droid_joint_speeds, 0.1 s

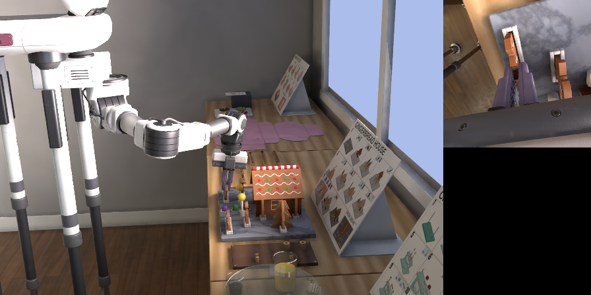R joints 63 88 -97 124 -88 89 -30, 603 -7 854, -14 0 -99, 99 2 -14, 6. Torso joints 645. Base. Camera 589 -1731 1529, 0 95 -30, 100 -1 -4

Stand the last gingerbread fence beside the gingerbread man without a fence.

[0.00, -0.01, -0.02, -0.01, -0.02, -0.01, -0.01, 0.97, 0.000, 0.000, 0.000, 0.00]
